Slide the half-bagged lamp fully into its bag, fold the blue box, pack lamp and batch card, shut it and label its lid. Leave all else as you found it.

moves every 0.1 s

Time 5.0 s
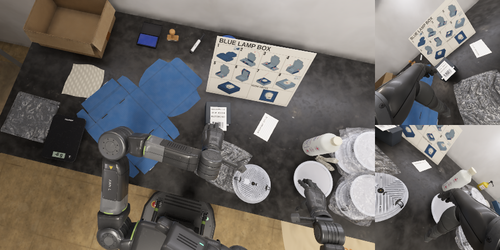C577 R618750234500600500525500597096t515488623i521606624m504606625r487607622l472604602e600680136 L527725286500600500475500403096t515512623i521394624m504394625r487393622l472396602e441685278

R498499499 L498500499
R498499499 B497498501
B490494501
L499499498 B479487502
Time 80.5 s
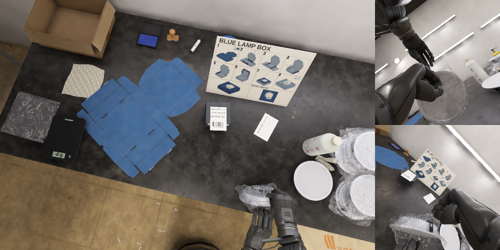C577 R576718236504596527511473596000t512543624i522548625m506552628r488547622l472549609e619714146 L578742217534547582482588457003t515462625i521443625m504446626r488446622l472444609e486774159

Lt500495500i500505500m500506500r500506500l500505500
Lt500494500i500505500m500506500r500506500l501506500
Lt500494499i500506499
Lt500493499i500507498
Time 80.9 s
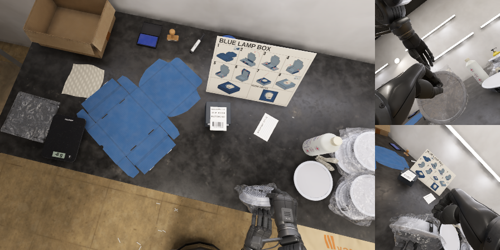C577 R576718236504596527511473596000t512543624i522548625m506552628r488547622l472549609e619714146 L578742217534547582482588457000t515460626i521447626m504451627r488452622l472450609e486774159

Lt501490497m500504498
Lt502479492i499511496m501507496
Lt504468485i498516493m501511494
Lt504467484i497518492m501511494
Li497517492
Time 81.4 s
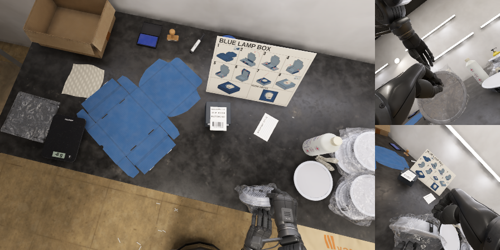C577 R576718236504596527511473596000t512543624i522548625m506552628r488547622l472549609e619714146 L578742217534547582482588457000t516456625i524449626m503452627r488453622l473451609e486774159

hold
Lt503471485
hold
hold
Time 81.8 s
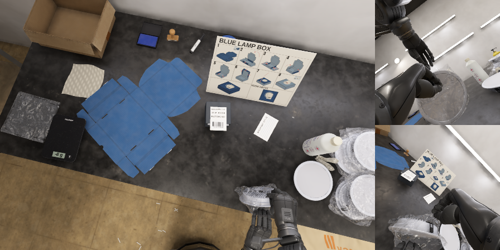C577 R576718236504596527511473596000t512543624i522548625m506552628r488547622l472549609e619714146 L578742217534547582482588457000t514455624i520447626m503453626r488453622l473451609e486774159

hold
hold
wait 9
R499498500497500501500 L499491496501500500500
R499498500493500501500 L499484494502500499500
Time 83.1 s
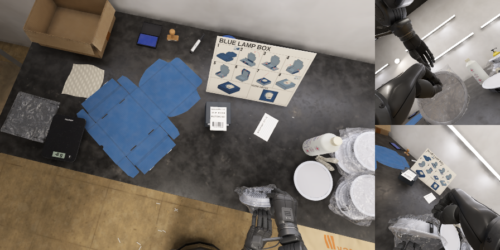C577 R576719236503597525511475596000t512543624i522548625m506552628r488547622l472549609e619714146 L578740217534546582482589457000t514455624i520447626m503453626r488453622l473451609e486774160

R501497501491501501500 L498478493502500499500
R503497502491501501500 L498479494502500499500
R508499503494503501500 L498478497503500499500e502491507
R512501505497504500500t507529486 L499478500503500499500
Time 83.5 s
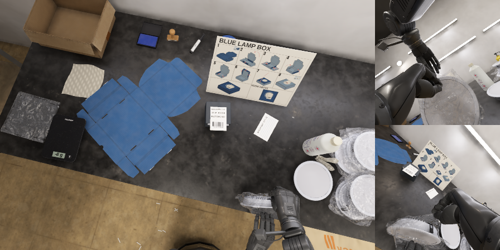C577 R578719237502599514514485598000t512543624i522548625m506552628r488547622l472549609e615711148 L578732216534543583483590460000t514455624i520447626m503453626r488453622l473451609e487772161

R515502506499505500500 L502480505503501499500
R516502506500505500500 L506483507502503499500
R516502506500505500500 L510490509502504499500
R516502506500505500500 L513496509501505499500
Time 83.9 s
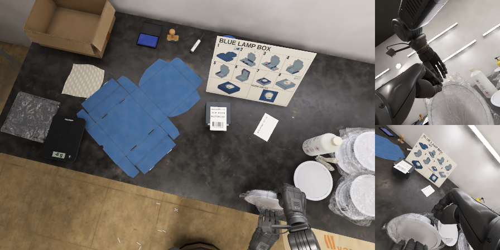C577 R585720240503599513520486597000t512544624i522549625m506552628r488547622l472549609e615711148 L581727219538541583483591463000t514455624i520447626m503453626r488453622l473451609e489768164

R515502506500505500500 L515501509500506500500
R515501506500505499500 L516502509500507500500
R516502506500505499500 L516503509500507500500
R515501506500505499500 L516503509501507499500
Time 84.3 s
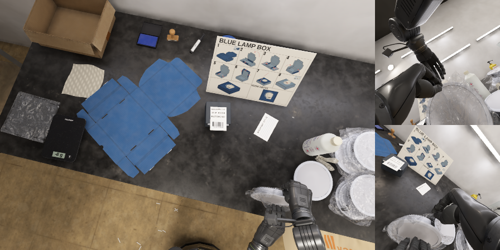C577 R592722242504599513526486595000t512544624i522549625m506552628r488547622l472549609e615711148 L588728223545541579479591464000t514455624i520447626m503453626r488453622l473451609e490766165

R516502506501505500500 L516503508501507499500
R515501506501505500500 L516503508500507500500e504491504
R516502505500505500500 L516503509500506500500e504489506
R514501505500505500500 L514502508500506500500e503487507
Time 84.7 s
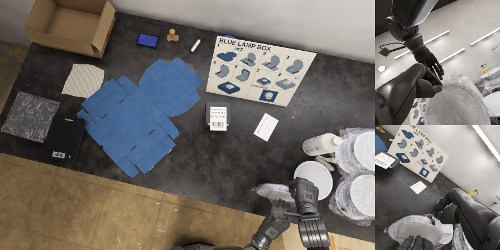C577 R598723245505599513533486593000t512544624i522549625m506552628r488547622l472549609e614711148 L595730227552541575477591467000t514455624i520447626m503453626r488453622l473451609e492763166

R509501503 L509502505e502492505
hold
hold
hold
